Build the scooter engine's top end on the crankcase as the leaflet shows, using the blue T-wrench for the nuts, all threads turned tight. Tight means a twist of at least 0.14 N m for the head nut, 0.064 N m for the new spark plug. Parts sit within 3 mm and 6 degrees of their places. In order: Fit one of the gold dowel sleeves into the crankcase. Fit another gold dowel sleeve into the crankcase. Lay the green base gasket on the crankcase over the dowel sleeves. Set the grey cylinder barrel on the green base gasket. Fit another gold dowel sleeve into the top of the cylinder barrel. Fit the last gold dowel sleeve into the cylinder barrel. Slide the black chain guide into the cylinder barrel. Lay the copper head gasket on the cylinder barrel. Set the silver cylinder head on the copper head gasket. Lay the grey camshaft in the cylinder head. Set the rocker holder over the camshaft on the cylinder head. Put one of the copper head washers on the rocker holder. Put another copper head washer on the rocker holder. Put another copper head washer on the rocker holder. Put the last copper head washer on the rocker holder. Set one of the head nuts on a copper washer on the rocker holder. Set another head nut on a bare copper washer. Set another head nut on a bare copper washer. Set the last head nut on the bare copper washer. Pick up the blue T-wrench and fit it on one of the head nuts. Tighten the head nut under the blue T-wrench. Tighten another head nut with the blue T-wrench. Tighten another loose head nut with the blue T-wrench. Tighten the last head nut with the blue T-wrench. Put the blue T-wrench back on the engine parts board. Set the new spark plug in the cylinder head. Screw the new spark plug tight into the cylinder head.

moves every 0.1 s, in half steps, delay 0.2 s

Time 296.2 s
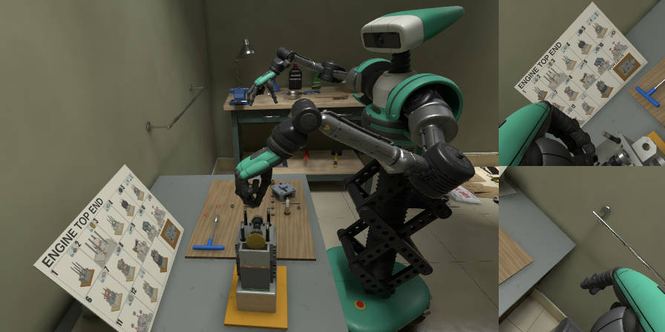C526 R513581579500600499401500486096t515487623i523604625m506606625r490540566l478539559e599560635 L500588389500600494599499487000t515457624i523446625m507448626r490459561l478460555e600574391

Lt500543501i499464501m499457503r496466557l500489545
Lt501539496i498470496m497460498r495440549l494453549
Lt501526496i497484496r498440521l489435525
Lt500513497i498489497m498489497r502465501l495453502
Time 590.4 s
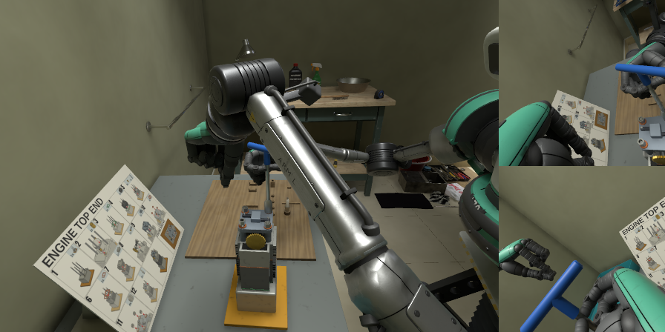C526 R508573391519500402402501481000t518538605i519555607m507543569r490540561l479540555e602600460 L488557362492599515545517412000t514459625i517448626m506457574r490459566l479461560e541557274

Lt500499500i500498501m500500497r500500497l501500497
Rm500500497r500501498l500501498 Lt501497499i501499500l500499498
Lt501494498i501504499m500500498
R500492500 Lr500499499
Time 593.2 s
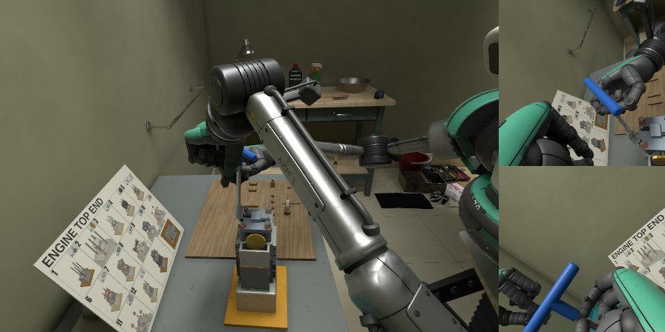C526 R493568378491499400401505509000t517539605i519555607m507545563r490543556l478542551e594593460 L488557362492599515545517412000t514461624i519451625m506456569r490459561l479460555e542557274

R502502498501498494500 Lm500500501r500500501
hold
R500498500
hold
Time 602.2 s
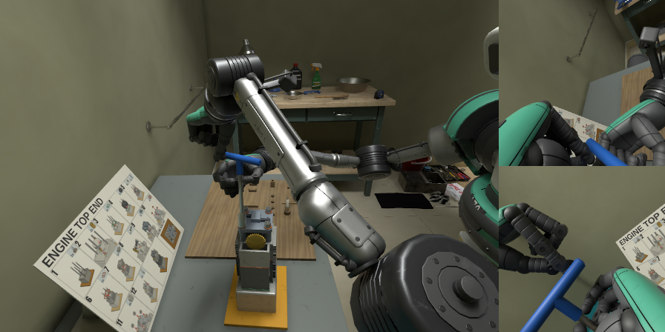C526 R493573378508499400400501492004t518533606i518561608m507544574r490540566l479539559e591599452 L486558390492598516545517412000t508454622i520457623m506456574r490460566l479461559e535553295

Rt500502499 L573498476t503501500i502498500
Rt500503498 L558500452m500500498r500500498l500500498e515500438
L534502432t504502501i500497501m500500497r500500497e519504431
Rt500503498 L504500424t505489497i501506497m500500497l500500498
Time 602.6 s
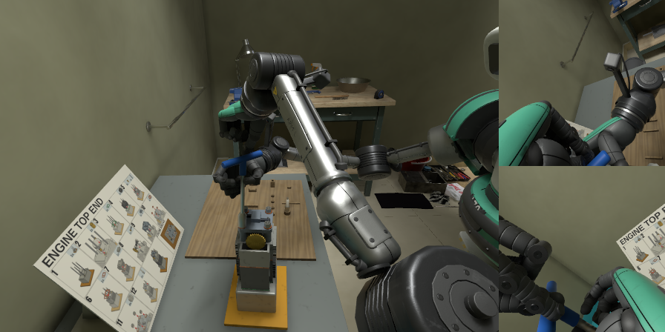C526 R493573377508500400400501492006t518530608i518561608m507544574r490540566l479539559e591599452 L501557389492598516545518412000t509453621i521456623m506456574r490460566l479461560e537554286

Rt500501500 L472500426t505485495i501510495m500500497r500500497l501499498
Rt500499500 L448500441t504495499i498501499r500499498l501499498
Rt500499500 L432500466t503508503i496490503m499500500r500499500l500500499
L426500496m500500502r500500502l500501502
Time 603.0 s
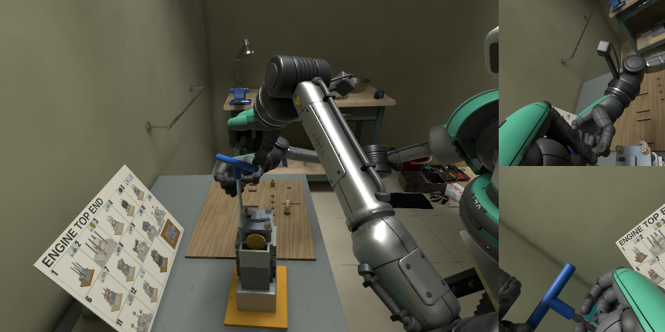C526 R493573378508499400400501492003t518534606i518561608m507544574r490540566l479539559e591599452 L500557374492598516545518412000t510450621i520459622m506456570r490460562l479460556e540556276

L430500526t509473484i506527481m500500498r500500498l500500499
L442500550t508479489i506521487l501499498
L466500568t507489495i504510495m500500497
L494498574t505501501i501496503m500500497r500499497l500499498e488482557
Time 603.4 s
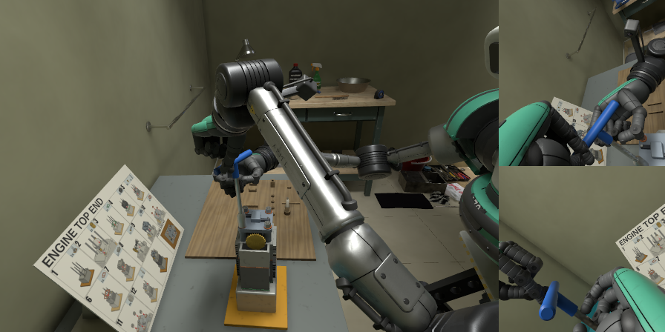C526 R493573378508499400400501492004t518533606i518561608m507544574r490540566l479539559e591599452 L485558375493599516545517412000t509447619i520464619m506456569r490459561l479460556e537555286

L526498572t505508504i501490505l500500498
Rm499500501 L550498558t504507504m500500497r500499497l500500498
L568498536t503508504i499487504m500501500r500500501l500500501
L577498510t503504502i500491503m500501502l500500502
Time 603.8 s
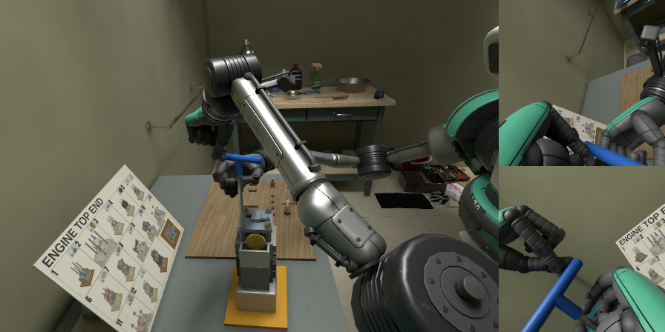C526 R493573378508499400400501492004t518533606i518561608m507544574r490540566l479539559e591599452 L486558390493599515545517412000t509451621i520462621m506455566r490458558l479459553e535553295

Rt500502499 L576502482i501492503r500500502
Rt500503498 L566504459i502499500r500500501
Rt500504497 L543502439e519506429
L512500424t504494498i501508497m500500501r500501501
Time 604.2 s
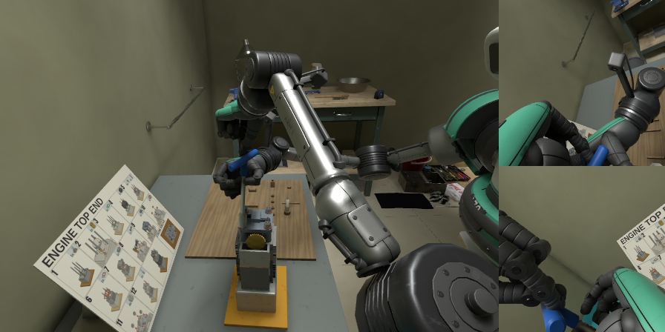C526 R493573377508500400400501492006t518530609i518561608m506543574r490540566l479539559e591599451 L500557389492598516545518412000t509451621i521453623m506456568r490458560l478459555e537554287

Rt500501499 L480500424t504491496i500508497
Rt500499500 L454500438t504491496
Rt500499501 L433500460t504493497i498505498
L425500490t503493497i497506497
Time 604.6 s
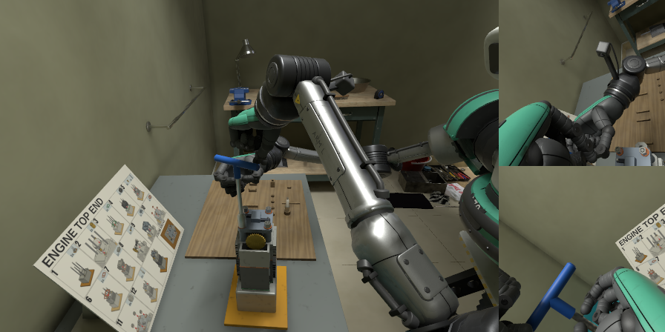C526 R493573378508499400400501492002t518534606i518561608m506543574r490540566l479539559e591599452 L502557377491598516545518412000t512448620i523458622m506456568r490459561l478460555e540555277

L429500522t504492497i498507497m500500499r500499499
L442500546t502497499i497506497m500500497r500500497l500499498
L463500564t505505503i501500501r500499497
L489498573t505506503i502498502m500500497l500499498e488482557
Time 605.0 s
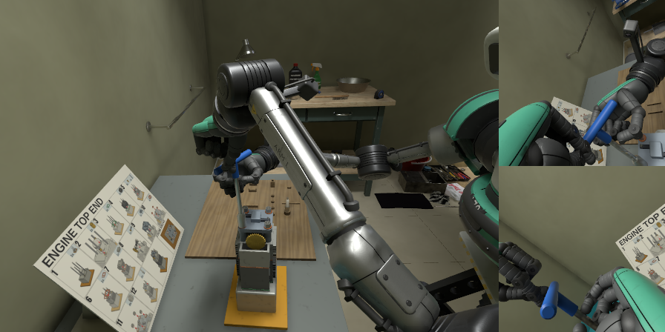C526 R493573378508499400400501492003t518533607i518561608m506543574r490540566l479539559e591599452 L485558374493599516545517412000t508448620i518458622m506456568r490459560l478459555e537555285

L520498574m500500499r499499500l501500500
L546498560t504507503i499492503m500501503r500501503l501501502
L566498538i498492503m500501505r500501505l501502504
Rt500501499 L576498514t505506502m500500506r500501505l500502505
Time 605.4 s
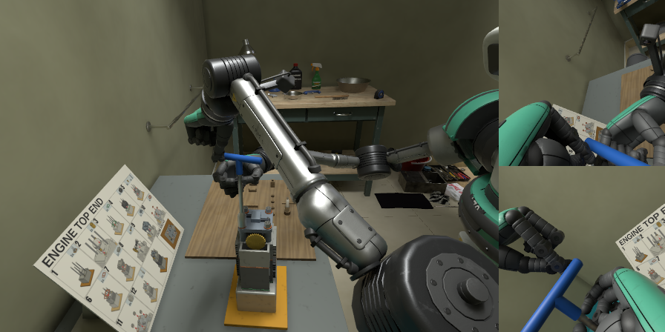C526 R493573378508499400400501492004t518533607i518561608m506543574r490540566l479539559e591599452 L485558389493599515545517412000t509452622i520457623m506456565r490458558l478459553e535553295

L575500486m500500505r500501504
L566500461t507492497i501511495m500500502r500500501l500500501
Rt500503497 L545500438t507491497i502513494m500500499r500500499l500500499
Rt500504496 L516500426t507504503i499497501
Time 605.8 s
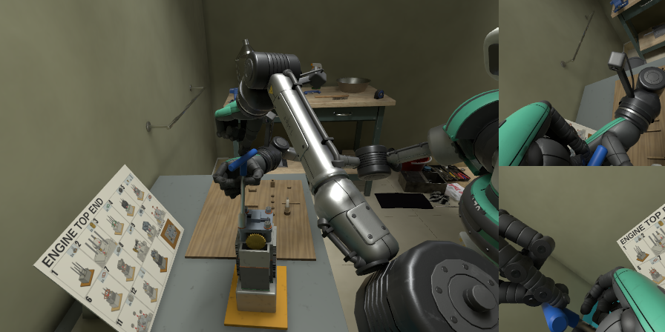C526 R493573377508500400400501492006t517531608i518561608m506543574r490540566l479539559e591599451 L500557390492598516545518412000t508452621i519454624m506457573r490460564l478461558e537554287

Rt500502499 L484500426m501500500r500500501l501500500e520504445
Rt500500501 L457500435t508504503i499492503m500500501l501500501
L436500455m500500502r500500502l500500502
L426502484
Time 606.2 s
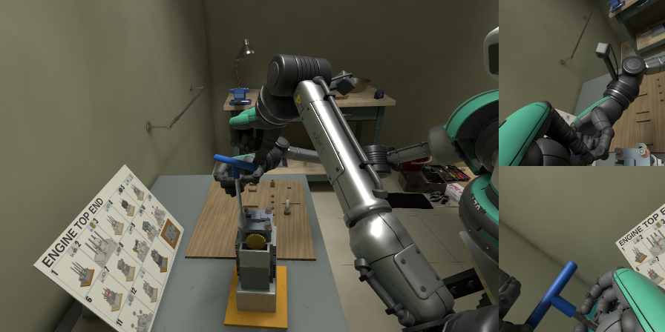C526 R493573378508499400400501492003t517534605i518561608m506543574r490540566l479539559e591599452 L503557377492598516545518412000t507453622i518455623m506456571r490460563l479461557e540556277

L426500516r500500501l500500501
L439500542t509482492i503519490m500500499r500500499l500500499
L465498562t508489495i503513494m500500497r500500497l501499497
L487498561t506499499i501503499m500500497
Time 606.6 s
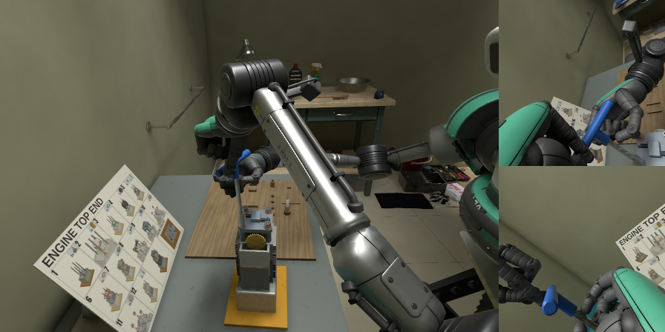C526 R493573378508499400400501492003t517534606i518561608m506543574r490540566l479539559e591599452 L486558374493599516545517412000t508454623i518455624m506456573r490460565l479461559e537555284

L499498537t506502501i501499501m500500497r500500497l501499498
Lt506505502i500491503m500500497r500499498l500500498
Rm501500500 Lt505504502i500492503m500500501r500500501l500500501
Li500492503m500500503r500500503l500501502
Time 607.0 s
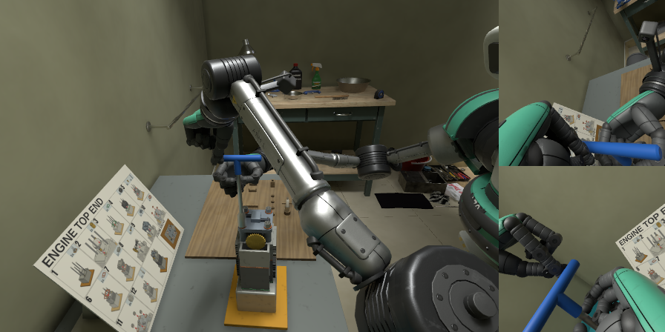C526 R493573378508499400400501492003t517534606i518561608m506543574r490540566l479539559e591599452 L483558384493599515545517412000t508454622i519457623m506456569r490460562l479460556e536554291

Lm500500504l500501503
Lr500500502
Lt504504501i500493502m500500502r500500502
Ll500500501
